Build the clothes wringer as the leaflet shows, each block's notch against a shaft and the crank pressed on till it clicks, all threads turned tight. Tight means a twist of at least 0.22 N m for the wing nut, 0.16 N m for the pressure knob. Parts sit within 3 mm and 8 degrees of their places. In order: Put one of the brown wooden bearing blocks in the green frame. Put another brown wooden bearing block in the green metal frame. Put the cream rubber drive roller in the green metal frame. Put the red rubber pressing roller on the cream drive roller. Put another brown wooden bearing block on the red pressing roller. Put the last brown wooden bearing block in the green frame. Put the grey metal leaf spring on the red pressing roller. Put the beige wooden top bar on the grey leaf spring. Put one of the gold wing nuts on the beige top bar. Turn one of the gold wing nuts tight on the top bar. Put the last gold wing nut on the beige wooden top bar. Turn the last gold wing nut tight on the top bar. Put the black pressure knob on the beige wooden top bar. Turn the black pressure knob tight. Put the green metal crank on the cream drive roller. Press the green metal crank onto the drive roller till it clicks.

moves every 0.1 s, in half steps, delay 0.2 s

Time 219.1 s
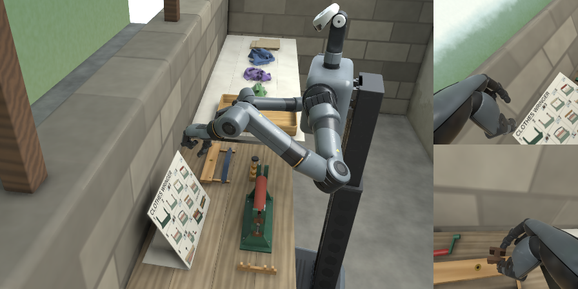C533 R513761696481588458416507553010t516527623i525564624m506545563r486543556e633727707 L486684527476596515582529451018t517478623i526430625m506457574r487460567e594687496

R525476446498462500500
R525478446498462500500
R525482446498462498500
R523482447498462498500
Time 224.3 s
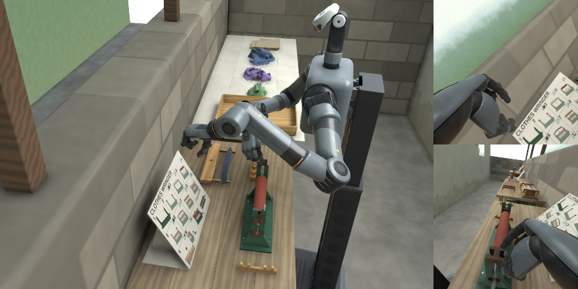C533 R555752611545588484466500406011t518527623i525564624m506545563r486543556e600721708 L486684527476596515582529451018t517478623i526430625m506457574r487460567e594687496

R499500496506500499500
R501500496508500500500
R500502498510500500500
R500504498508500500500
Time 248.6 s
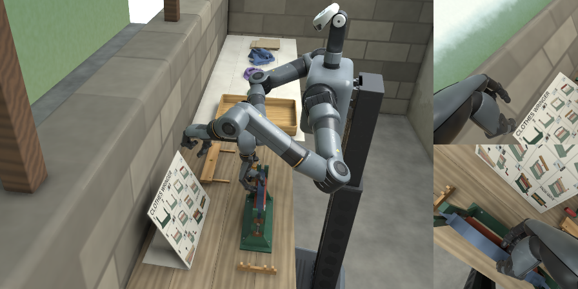C533 R552759573571570491431571511025t517527623i526570625m506567625r487541566e555683662 L486684527476596516582529451018t517478623i526430625m506457574r487460567e594687496

R496472499503500525500e490466500
R500460500503498527500
R502448498504498529500
R502438498504500531500
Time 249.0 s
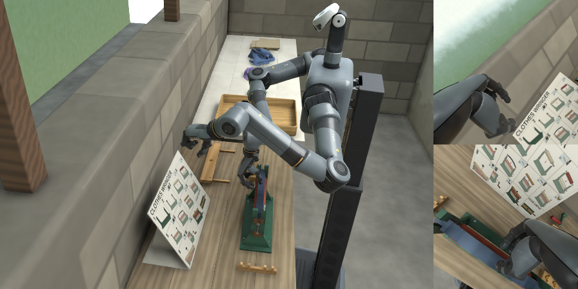C533 R549755574557582493419557513024t517526623i525567625m506567625r487541566e553677663 L486684527476596515582529451018t517478623i526430625m506457574r487460567e594687496

R504434499504500529500
R504438499505500525500e495438485
R505450497504500521500e498432481
R502472498502500513500e499458485
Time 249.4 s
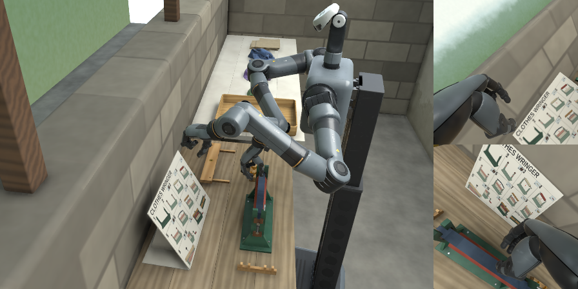C533 R548743574536593496408537513024t517526623i525567625m506567625r487541566e551668663 L486684527476596516582529451018t517478623i526430625m506457574r487460567e594687496

hold
hold
hold
R500500500
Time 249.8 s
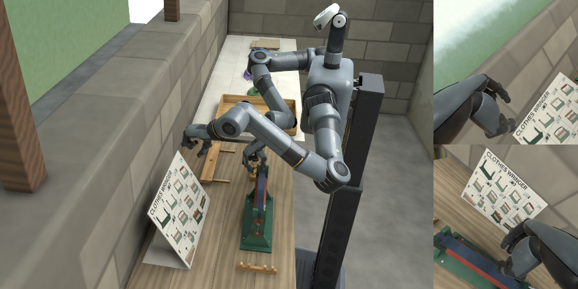C533 R549737573526596497405526514024t517526623i525567625m506567625r487541566e551659660 L486684527476596516582529451018t517478623i526430625m506457574r487460567e594687496

hold
Rt500499500i500502500
Rt500491502i501511502m500506501r500499505
Rt500477502i502525502m500519503r500501525
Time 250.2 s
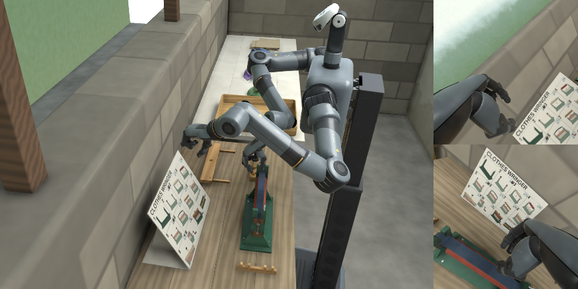C533 R548737573527596497405527514024t517526623i525567625m506567625r487541566e551659660 L486684527476596515582529451018t517478623i526430625m506457574r487460567e594687496

Rt500467499i503530500m500531501r499527550
Rt500470497i503527497m500532499r496554549
Rt500481496m500522497r495563528
Rm500511498r497537507
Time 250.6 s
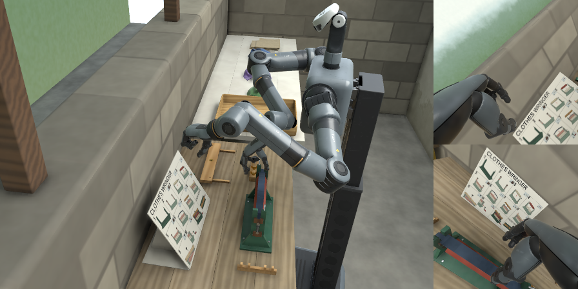C533 R548737573527596497405527514076t517501625i528596626m506591627r487550606e551659660 L486684527476596515582529451018t517478623i526430625m506457574r487460567e594687496

Rr498518498
Rr499508498
R493504513500500502500t500509502i500495501m500494500r500498499
R481514533501500504500t500510502i499490501m500488500r501490499
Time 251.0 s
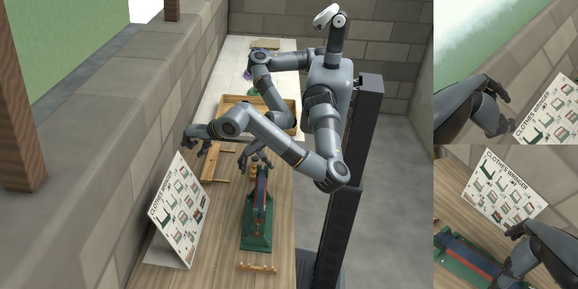C533 R549737573527596497405527514096t517488622i529604624m506607625r482602622e551659660 L486684527476596515582529451018t517478623i526430625m506457574r487460567e594687496

R468526557501500506500i499490500m500488500r501489500
R461536576500500508500t500505500m500495500r500496500
R456542587502500509500t500504500i500500499m500496500r500497500
R458544592502500509500i500501500m500498500e499496565
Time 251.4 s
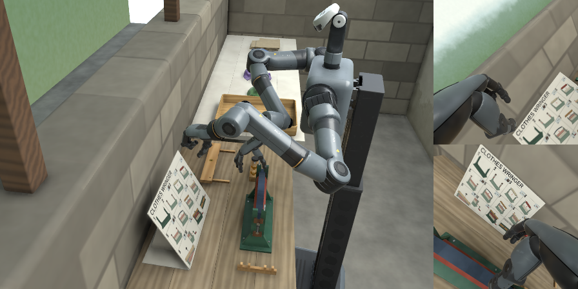C533 R543741582523597497404523514080t517497624i528593625m506595625r483594621e550659665 L486684527476596516582529451018t517478623i526430625m506457574r487460567e594687496

R460544590501500506500t500512501i500495501m500495500e503498566
R462542590501500506500t500502500i500499500m500499500e507502567
R462544590501500506500t500509500i500495500m500497500e512504564
R461544592501500506500t500495499i500502499m500501500e512506562
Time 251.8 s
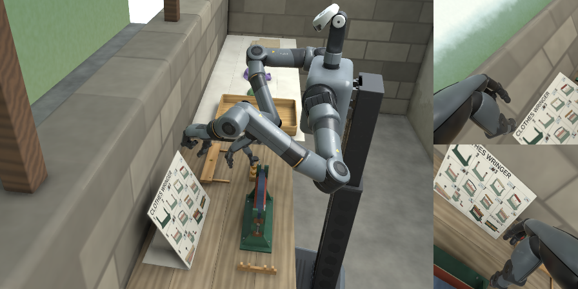C533 R534750601518598498403518514069t517505624i528591625m506592625r483592621e551659680 L486684527476596516582529451018t517478623i526430625m506457574r487460567e594687496

R463544593501500506500e515508558
R465544593501500504500
R463544593501500504500
R465546593503500507500
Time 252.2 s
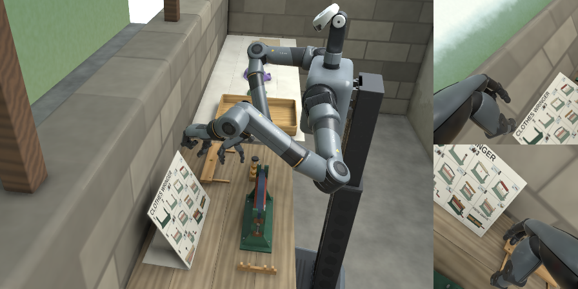C533 R525760621513599499402513514072t517503624i528591625m506592625r483592621e554660694 L486684527476596516582529451018t517478623i526430625m506457574r487460567e594687496

R468546591503500507500e523514547
R468546591501500506500e524514543
R470546592e526514544
R472546592501500504500e527518540
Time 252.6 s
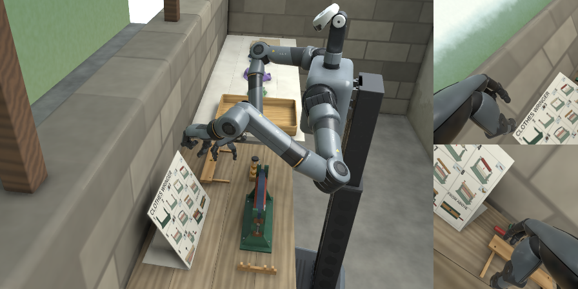C533 R517770641509600500401509514074t517502623i528592625m506592625r483592621e558663705 L486684527476596516582529451018t517478623i526430625m506457574r487460567e594687496

R472548592501502506500e528526536
R472548592501502506500e530530534
R473550595501500506500e530534532
R471548594e540544536
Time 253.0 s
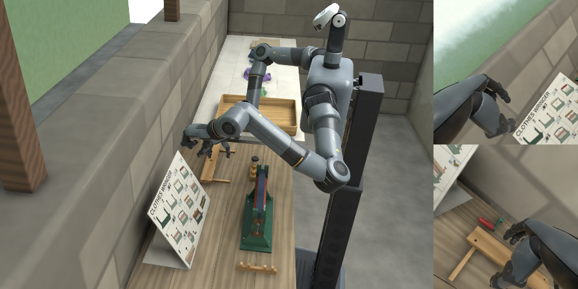C533 R510780660506600500401505515074t517502623i528592625m506592625r483592621e564667714 L486684527476596516582529451018t517478623i526430625m506457574r487460567e594687496

R476542583501500504500
R483532566
R488518538
R495506515500500502500 L500500498
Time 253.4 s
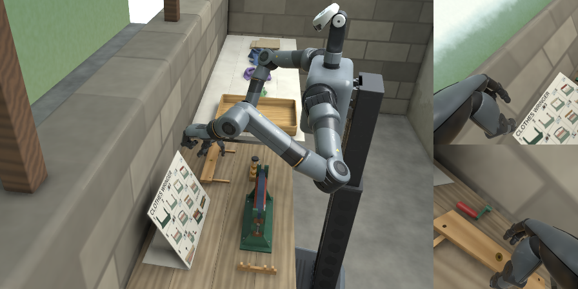C533 R504790679502600501401502515074t517502623i528592625m506592625r483592621e571676720 L486684528476596515582529451018t517478623i526430625m506457574r487460567e594687496

hold
R500500498
hold
R497504495500502502500
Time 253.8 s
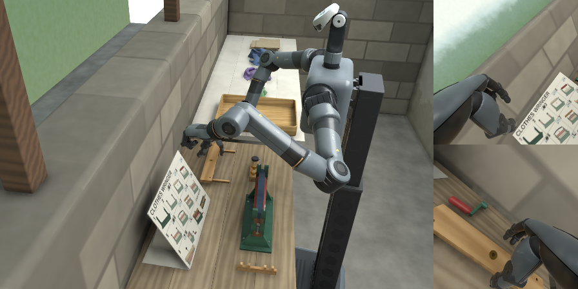C533 R503791682501600501401501515074t517502623i528592625m506592625r483592621e573678722 L486684527476596516582529451018t517478623i526430625m506457574r487460567e594687496

R490512490498502502500
R486522487498502502500
R488532489498502502500
R494538491
